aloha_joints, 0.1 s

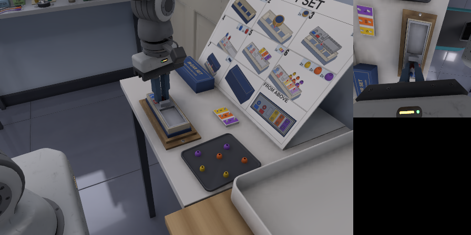R joints -25 13 124 -1 43 106, 427 172 50, 1 -1 -100, -98 -18 -1, 12. Torso joints 344. Camera 225 -323 417, 34 69 -64, 89 -46 -2
[-0.445, 0.218, 2.167, -0.019, 0.754, 1.850, 0.11, 0.344]

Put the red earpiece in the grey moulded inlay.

[-0.444, 0.216, 2.170, -0.019, 0.753, 1.849, 0.24, 0.344]
